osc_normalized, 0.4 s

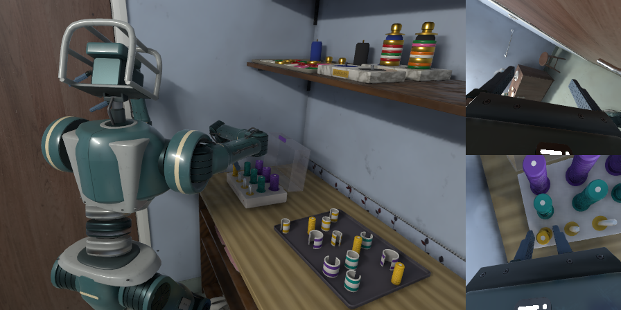R 596 -171 101, 26 -34 -90, -80 -60 0, 38. L 243 329 451, -49 75 -44, 45 -22 -87, 110. Base. Camera -659 -573 667, 88 30 -36, 32 -95 1

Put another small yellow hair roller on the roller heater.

[-0.001, 0.000, 0.124, 0.000, 0.000, 0.000, 0.31, 0.000, 0.000, 0.000, 0.000, 0.000, 0.000, -1.00, 0.000, 0.000, 0.000]
